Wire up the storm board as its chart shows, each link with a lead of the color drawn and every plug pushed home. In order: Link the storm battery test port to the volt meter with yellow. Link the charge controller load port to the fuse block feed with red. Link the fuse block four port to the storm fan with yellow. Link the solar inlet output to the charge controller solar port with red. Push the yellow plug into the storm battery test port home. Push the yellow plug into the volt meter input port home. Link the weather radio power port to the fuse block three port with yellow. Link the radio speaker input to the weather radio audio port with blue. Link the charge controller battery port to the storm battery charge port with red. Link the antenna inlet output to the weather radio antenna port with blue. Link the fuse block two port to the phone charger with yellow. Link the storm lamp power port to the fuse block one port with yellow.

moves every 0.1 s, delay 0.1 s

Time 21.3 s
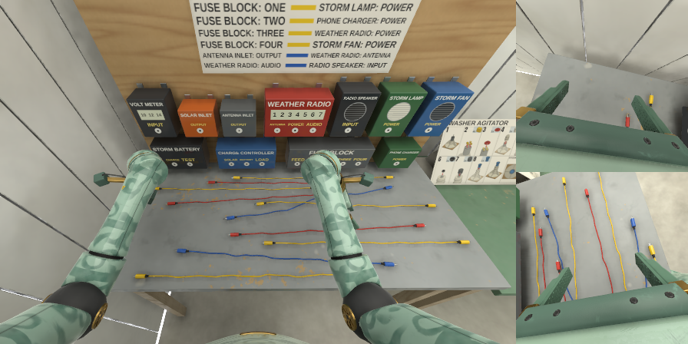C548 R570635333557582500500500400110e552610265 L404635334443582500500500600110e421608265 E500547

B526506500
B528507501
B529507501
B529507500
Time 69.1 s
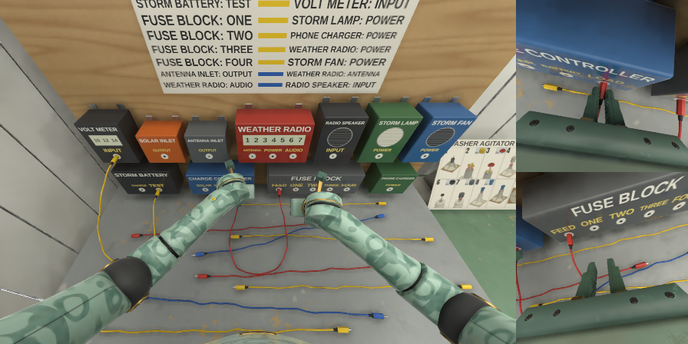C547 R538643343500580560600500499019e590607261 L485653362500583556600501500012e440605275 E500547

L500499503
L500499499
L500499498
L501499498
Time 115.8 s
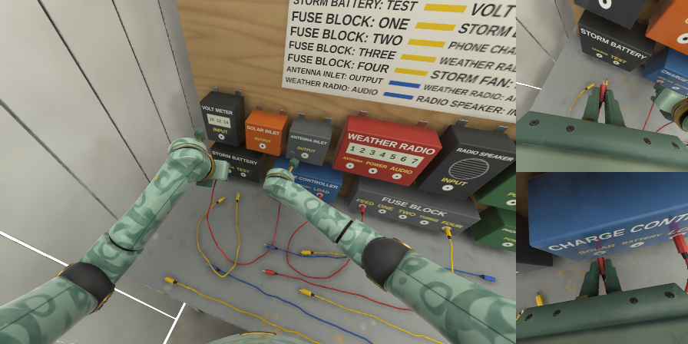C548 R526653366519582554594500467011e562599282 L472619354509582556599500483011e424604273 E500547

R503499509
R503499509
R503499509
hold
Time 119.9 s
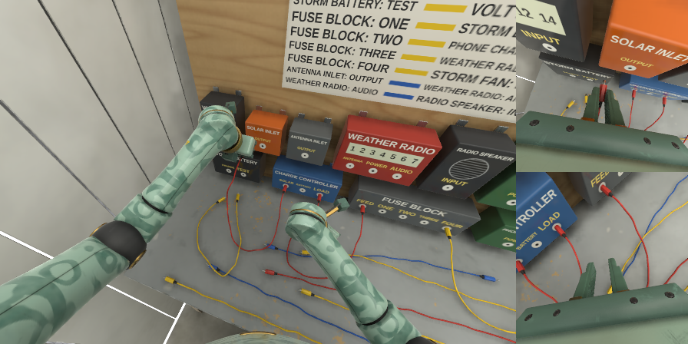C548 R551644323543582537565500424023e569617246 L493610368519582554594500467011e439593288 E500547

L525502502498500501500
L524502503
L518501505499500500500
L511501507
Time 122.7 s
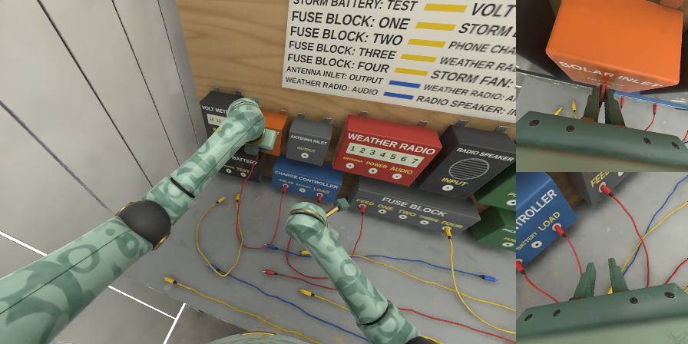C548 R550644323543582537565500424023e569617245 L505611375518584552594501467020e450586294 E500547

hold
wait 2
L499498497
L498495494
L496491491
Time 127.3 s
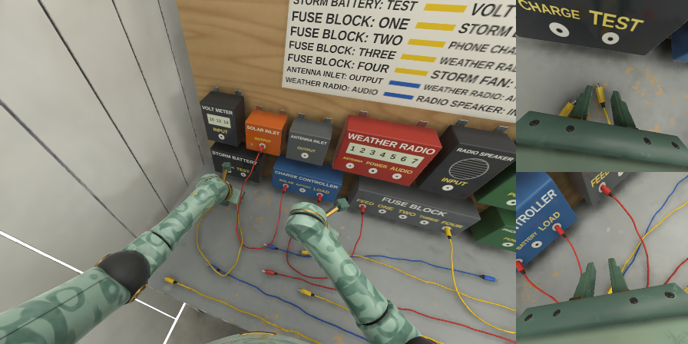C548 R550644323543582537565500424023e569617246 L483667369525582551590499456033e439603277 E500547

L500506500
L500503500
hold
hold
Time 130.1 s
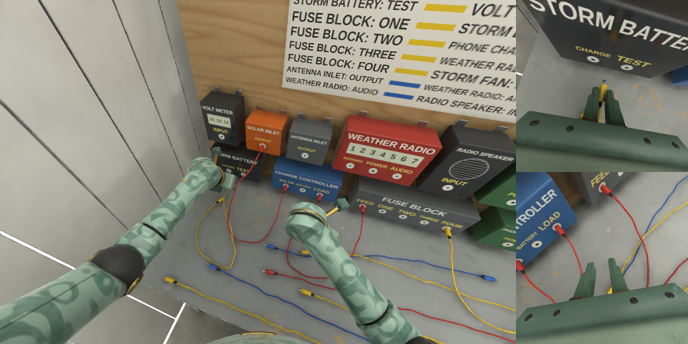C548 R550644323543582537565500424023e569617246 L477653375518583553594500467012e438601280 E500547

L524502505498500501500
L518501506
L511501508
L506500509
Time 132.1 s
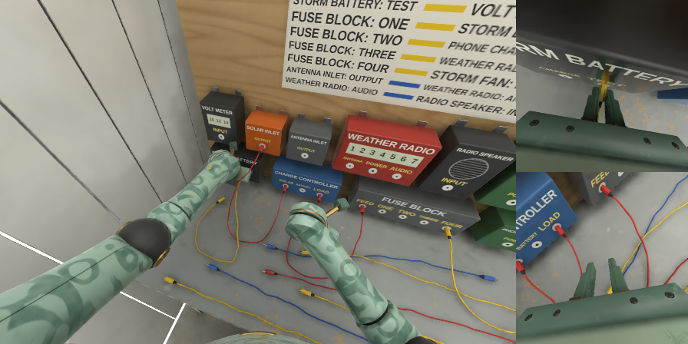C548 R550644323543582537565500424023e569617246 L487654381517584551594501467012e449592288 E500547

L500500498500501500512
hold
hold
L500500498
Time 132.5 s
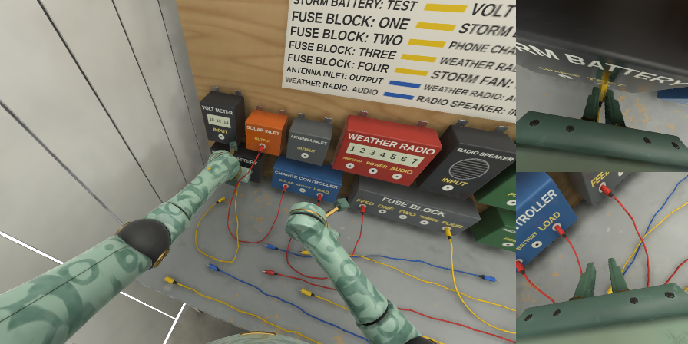C548 R550644323543582537565500424023e569617245 L487654381517584551594501467017e449593288 E500547

hold
hold
hold
L499496498
L498492496
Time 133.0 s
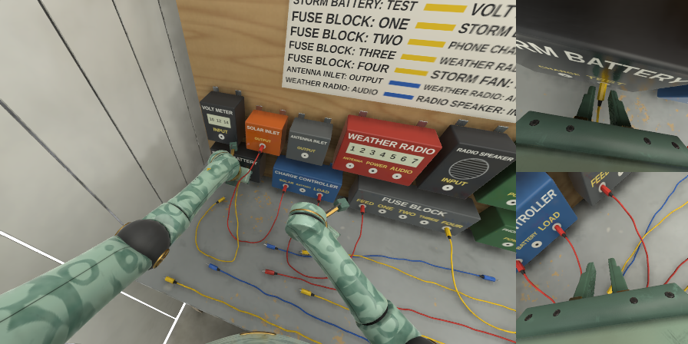C548 R550644323543582537565500424023e569617246 L487654381517584551594501466024e448593288 E500547

L495489494
L490487494
L482489499
L476493503
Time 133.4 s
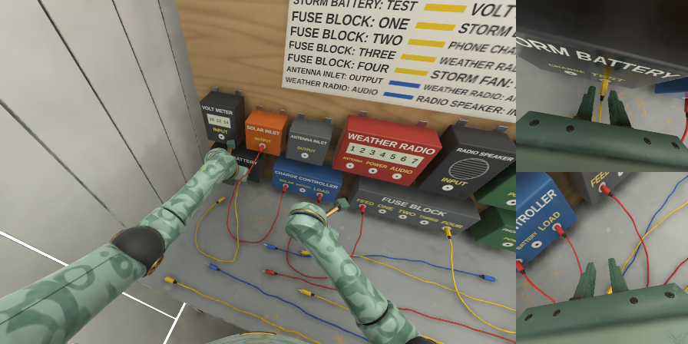C548 R550644323543582537565500424023e568617246 L484649379517584551594501466024e443596285 E500547

L471495507
L469497509
L469498506
L472499500
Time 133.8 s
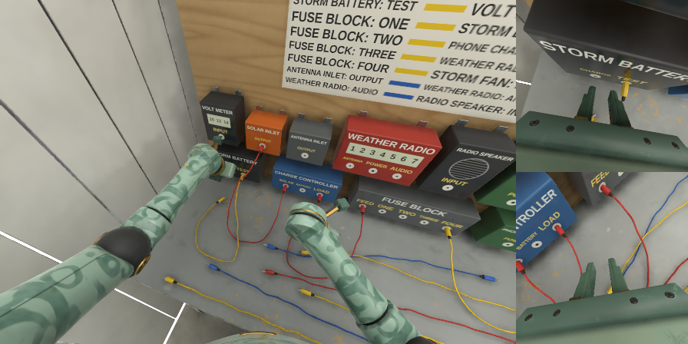C548 R550644323543582537565500424023e569617246 L471647382517584551594501466024e436596286 E500547

L479501490500501499500
L485503482500504499503e478511484
L493506477501508499500e478512481
L500509476502512499500e481511481
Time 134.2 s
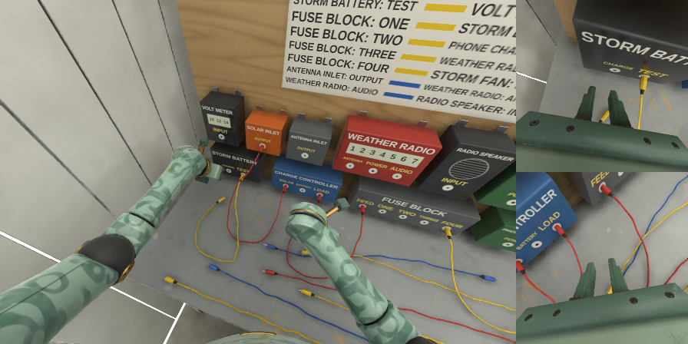C548 R550644323543582537565500424023e569617246 L463648377520584550593500463027e428600280 E500547

L504512478502514499500
L504511480501515499500
L504509485501512499500
L503505490501507499500
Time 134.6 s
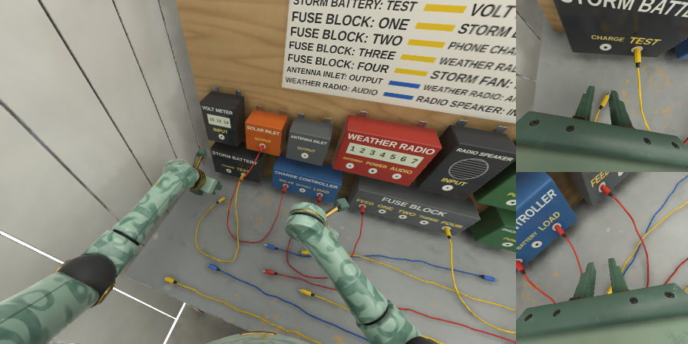C548 R550644323543582537565500424023e569617246 L464652369530583548585500447027e423602274 E500547

L501503495500503499500
L500501498
hold
hold
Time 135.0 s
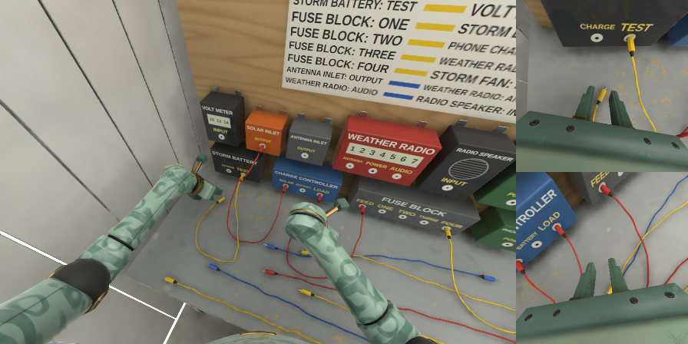C548 R550644323543582537565500424023e569617246 L465654366534582546581499441027e421603273 E500547

L501504500
L502511499500501500500
L504519498500501501500
L505524498
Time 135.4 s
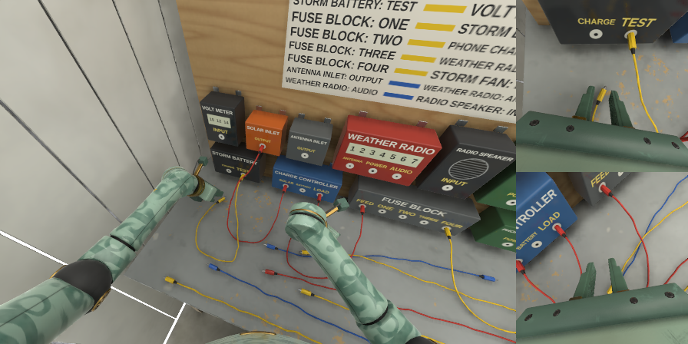C548 R550644323543582537565500424023e569617246 L466659366534582546580500440027e423604273 E500547

L504523499
L502519499
L501514499
L500510499
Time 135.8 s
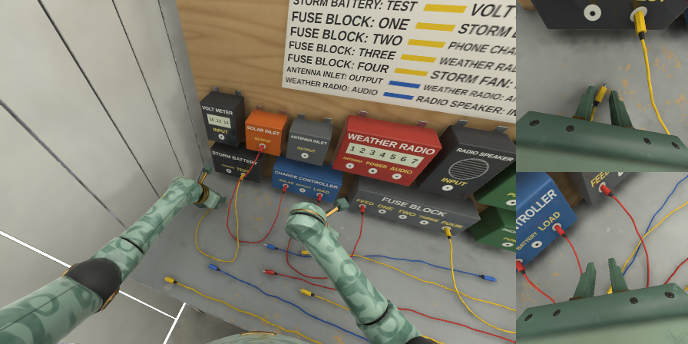C548 R550644323543582537565500424023e569617246 L467667365534582546580500440027e426604274 E500547

L499506500
L500504500
hold
hold
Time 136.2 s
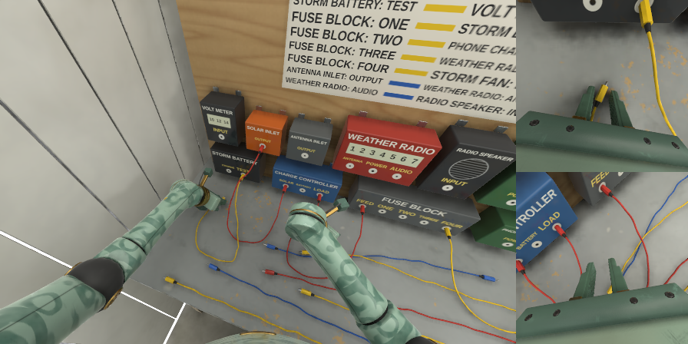C548 R550644323543582537565500424023e569617246 L467669366534582546580500440027e427604274 E500547

hold
L500500500500500500474
hold
hold
hold
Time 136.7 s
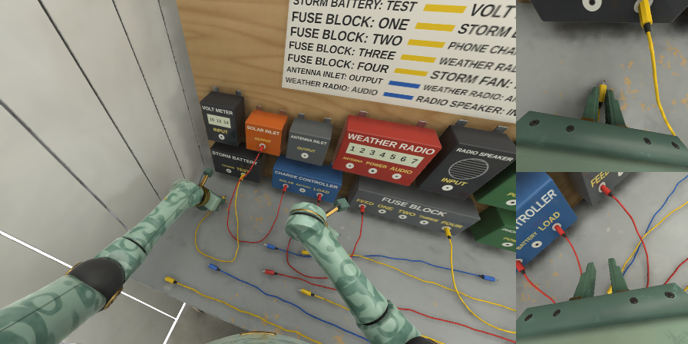C548 R550644323543582537565500424023e569617246 L467669366534582546580500440012e427604274 E500547

L499498499
L499495499
L499489499
L497482499500499500500
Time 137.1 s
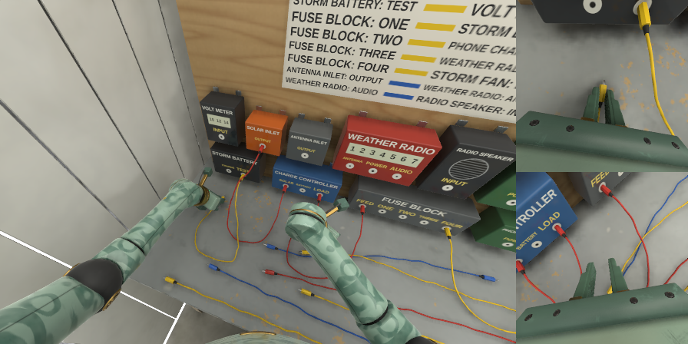C548 R550644323543582537565500424023e569617246 L466667365534582546580500441012e426604273 E500547

L496474501500498500500
L495467504500497500500
L494462508500496500500
L494459511500494500500
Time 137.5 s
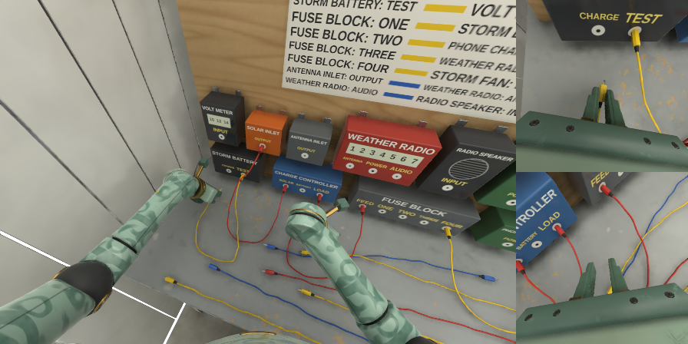C548 R550644323543582537565500424023e569617246 L464654367532582548583500444012e422603273 E500547

L493459512500493500500
L492459512500493500500
L492457513500493500500
L492458513500493500500
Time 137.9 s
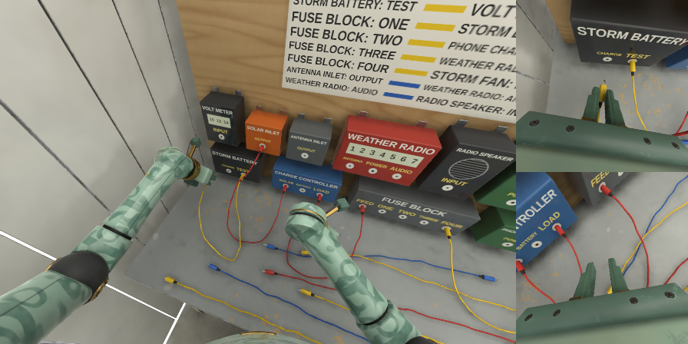C548 R550644323543582537565500424023e569617246 L461636372527582551588500453012e420600277 E500547

L492458513500493500500
L493458512500494500500
L494461511500494500500
L494466510500494500500
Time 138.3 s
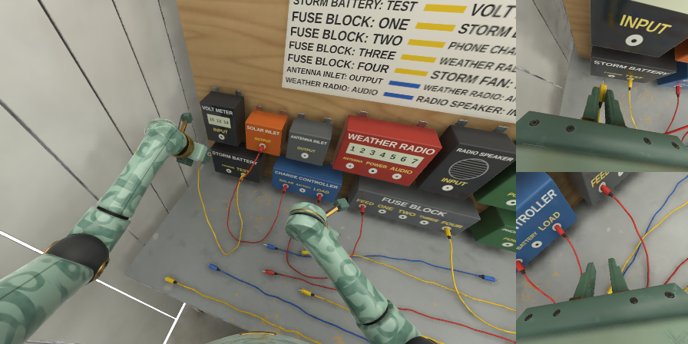C548 R550644323543582537565500424023e569617246 L458618377522582553592500462012e421594284 E500547

L495473508500495500500
L496482505
L498490503500499500500
L499495501
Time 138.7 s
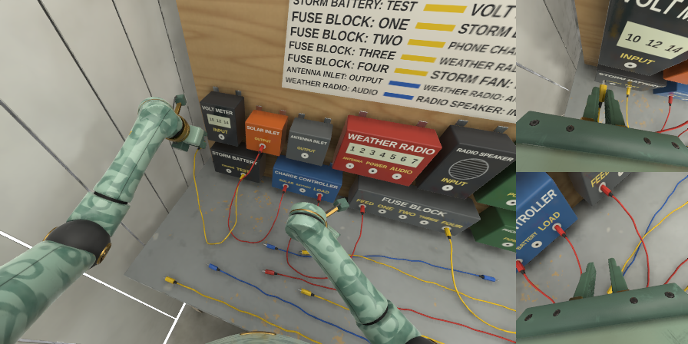C548 R550644323543582537565500424023e569617246 L456610380519582554594500466012e421590287 E500547

L500498500
hold
hold
L505501500
L512501501
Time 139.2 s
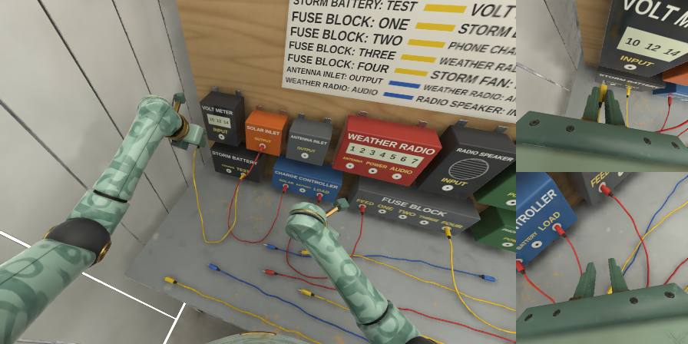C548 R551644323543582537565500424023e569617246 L457610380519582554594500466012e422590287 E500547

L520501502499499500500
L526502502
L524502503499500500500
L518501506499500500500
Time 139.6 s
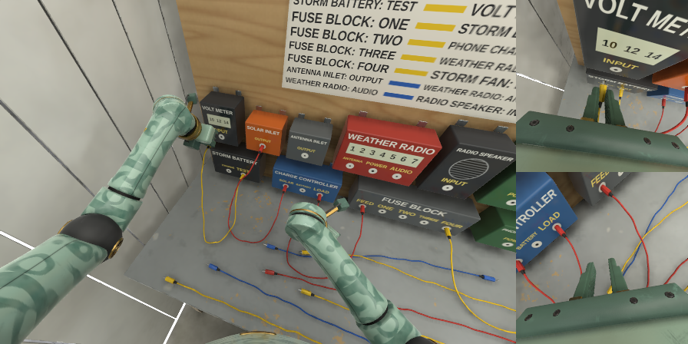C548 R550644323543582537565500424023e568617246 L466611381519583553594500467012e428589290 E500547

L511501508
L506500509
L504499509
L503499508
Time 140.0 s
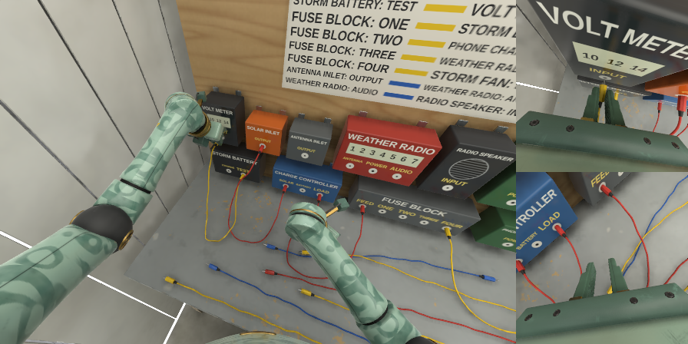C548 R550644323543582537565500424023e569617246 L469611385519583552594499467012e432586293 E500547

L503499508
L504500510
L503500509
L503500509
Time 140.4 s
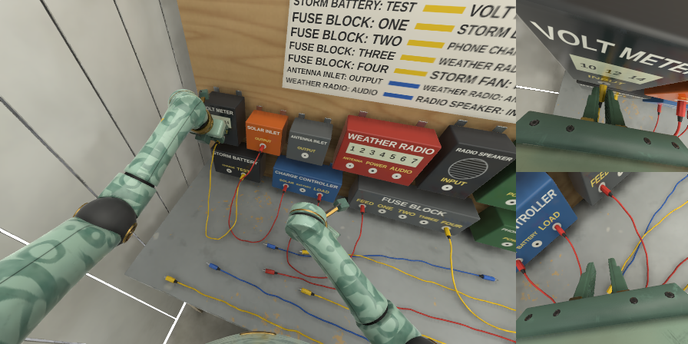C547 R551644323543582537565500424023e569617246 L470611388518584551594499467012e434585295 E500547

hold
L502500506
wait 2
L501500502
L500500499
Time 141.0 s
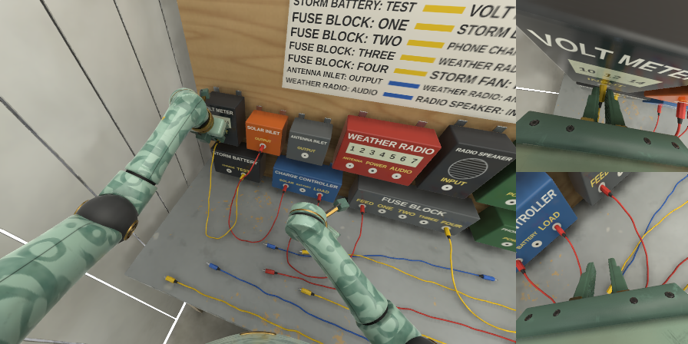C547 R551644323543582537565500424023e569617246 L470611388518584551594500467012e434584296 E500547

L500500498
L500500498501500500500
hold
hold
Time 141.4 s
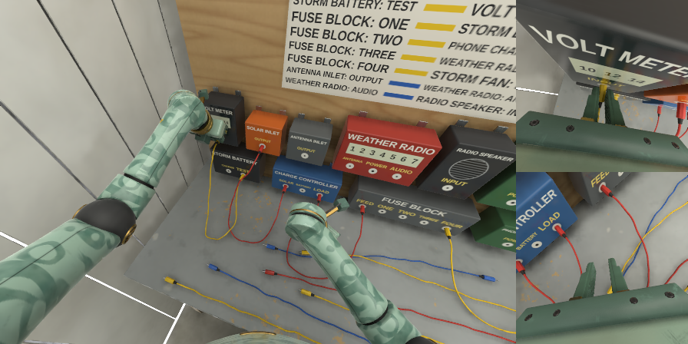C548 R551644323543582537565500424023e569617246 L470611387518583553595500467012e433585294 E500547

L500500498500500500512
hold
hold
hold
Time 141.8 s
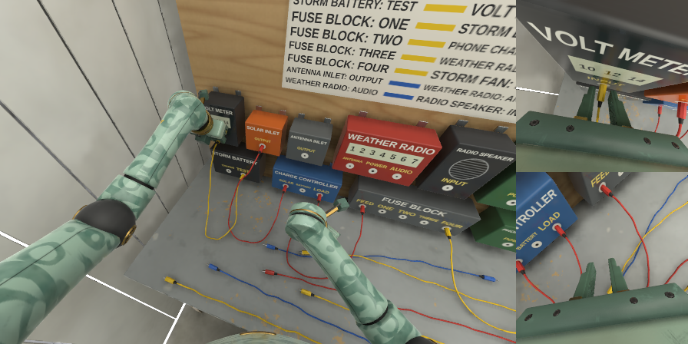C548 R550644323543582537565500424023e569617246 L470611387518583553595500467024e433585294 E500547

R501499500 L500499500
R505498498 L500497498
R512496496500501500500 L499493495
R523493493500503500500 L496488490
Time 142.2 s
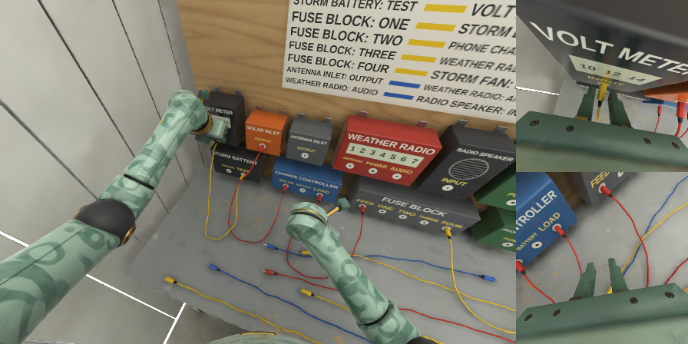C548 R552644322543582537565500424023e570617244 L470611386518583553595500467024e432586293 E500547

R533490491500504500500 L495485484
R542487489500505499500e520500487 L492483477
R549485487500505499500e524498486 L489483471499498500500
R551484487500505500500e524497485 L487489465499495500500
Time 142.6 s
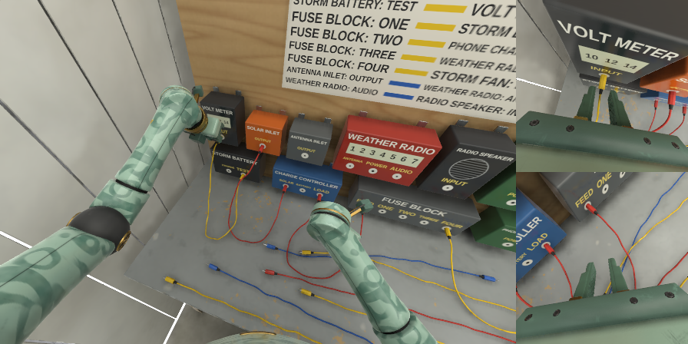C548 R567639319546582535560500420023e578617239 L467604379518583553595500468024e428590290 E500547

R551484487500506500500e522495486 L485496462500492500500
R551485486500506499500e521495487 L483505461500488500500
R550485487499506499500e521494488 L482511462500484500500
R544486489499505499500e519494490 L482515463499482500500
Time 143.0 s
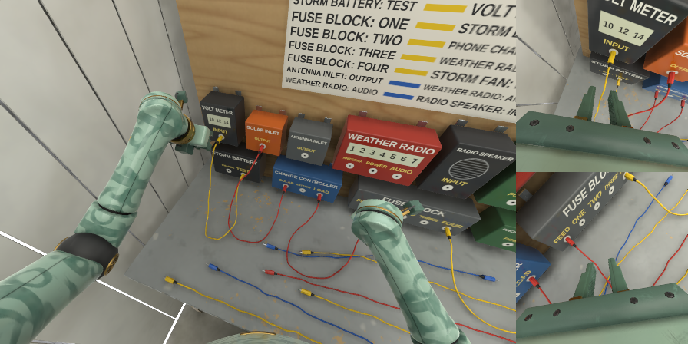C548 R589633313548582531553500415023e588614232 L460603363511583555598500481024e423599279 E500547

R536488491500504499500e515494492 L482516463499481500500
R525492493500503500500e510496494 L482517463500480501500
R515495496500502500500 L481516462500480501503
R507498498 L481516462500480500500
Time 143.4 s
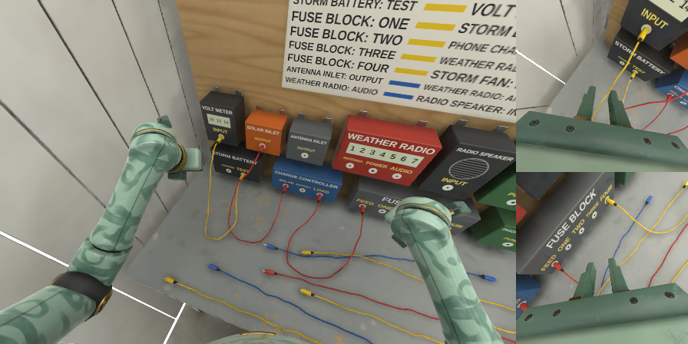C548 R603629310550582528549500413023e593612230 L453610347495582556600500509024e423608266 E500547

L481517463500480500500
L482517463499480501500e508515466
L482517462499480501500
L482517462500480501500
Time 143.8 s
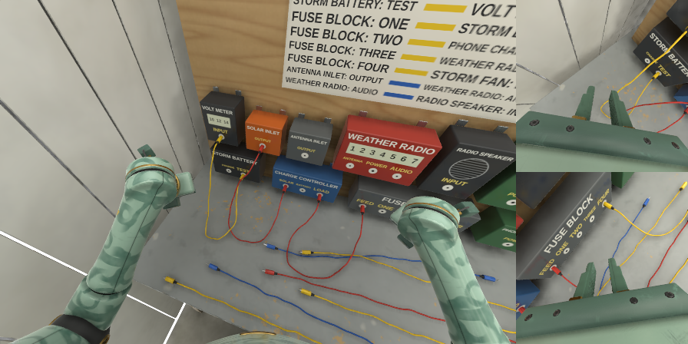C548 R604629309550582528548500413023e593612230 L445617331479583553593500537027e426614251 E500547

L482517462500480501500
L482516462500480500500e506507464
L482516462500480500500e504504465
L481517462500481501500
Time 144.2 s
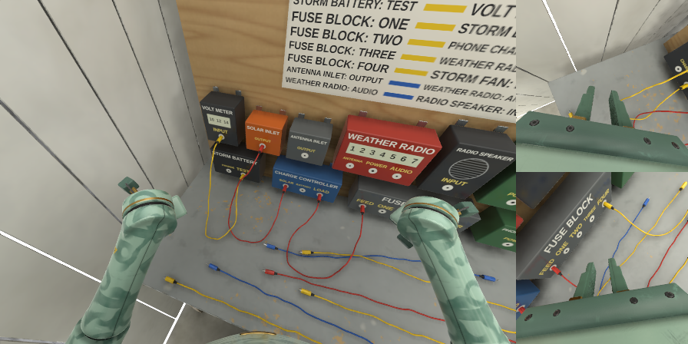C548 R604629309550582528548500413023e593612230 L438623317467582546581499559027e428617239 E500547

L482517463500481501500
L484515466499482501500
L486512471499485501500
L490508479500489500500e501498482
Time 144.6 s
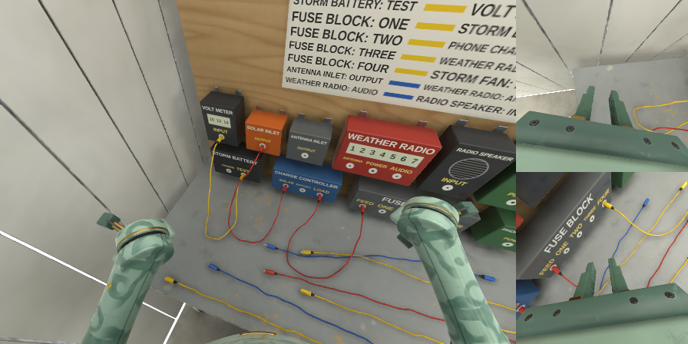C548 R604629309550582528548500413023e593612230 L430631301454582534559500581027e430617221 E500547

L494505487500493500500
L497503494
hold
hold
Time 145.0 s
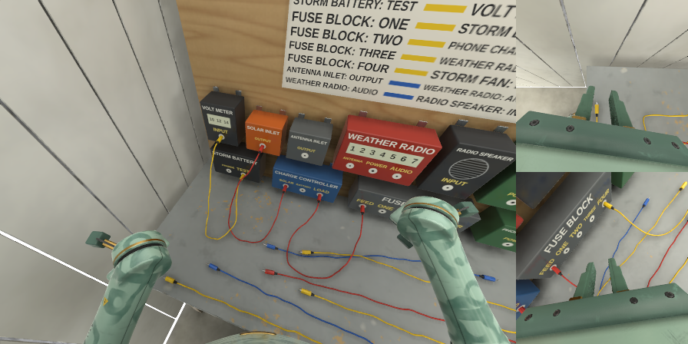C548 R604629309550582528548500413023e593612230 L428633296451582530552500585027e430617218 E500547

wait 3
R501499500
hold
hold
R500500500
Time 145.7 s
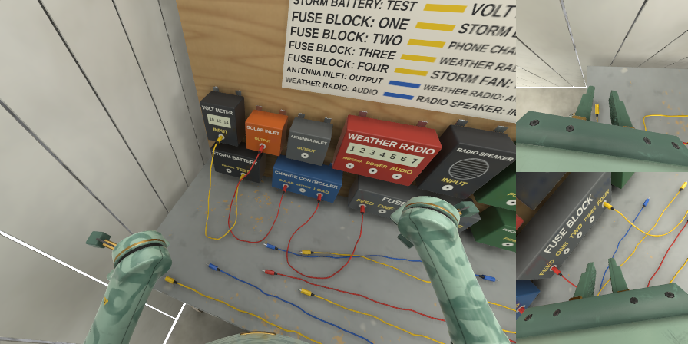C548 R604628309550582528548500413023e593612230 L428633296451582530552500585027e430617218 E500547

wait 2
B500497498
B498492495
B497486492
B495480488
